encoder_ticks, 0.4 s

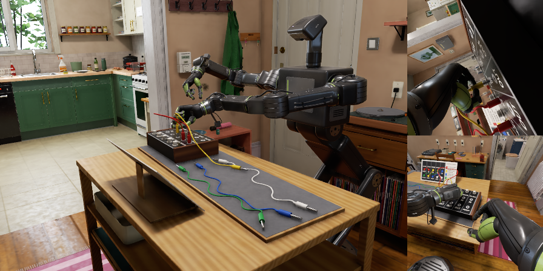R joints 125 95 -104 107 114 -66 24, 408 -373 198, -1 58 -81, 100 1 -1, 13, tips 15 27 125, 15 66 125, 6 44 74, -10 40 66, -22 39 59. L joints 84 -14 -92 65 13 -67 7, 615 -181 114, 84 42 -36, -43 90 4, 2, tips 18 -34 106, 18 -57 108, 6 -45 62, -10 -43 56, -22 -42 50. Torso joints 337. Base. Camera 1173 1041 450, -47 -84 -27, -87 50 -3
3467,3133,870,3268,3345,1293,2325,13,15,27,125,15,66,125,6,44,74,-10,40,66,-22,39,59,2998,1885,1001,2793,2192,1281,2124,2,18,-34,106,18,-57,108,6,-45,62,-10,-43,56,-22,-42,50,337,0,0,2048

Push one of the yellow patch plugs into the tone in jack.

3467,3133,870,3267,3345,1293,2325,13,16,27,124,15,66,125,6,44,73,-10,40,66,-21,39,59,2993,1885,998,2791,2187,1283,2128,0,18,-37,104,19,-52,105,6,-45,62,-10,-43,56,-21,-41,51,337,0,0,2048
